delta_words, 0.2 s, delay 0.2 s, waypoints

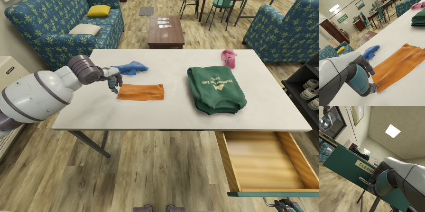R 537 717 -47, -3 69 72, -1 -72 69, 3, tips 21 47 153, 30 71 154, 5 71 155. L -239 529 499, 1 100 3, -13 3 -99, 30, tips 21 -32 153, 30 -83 154, 6 -83 154. Base. Head 0 55. Camera 1423, 0 82 57, 100 0 0

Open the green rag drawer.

R up 2 near 14 tipaway 0 close 3t502523491i500483493m501491496 L right 0 tipaway 0 open 1t500500500i500500500m500499500 B500500500 E500499
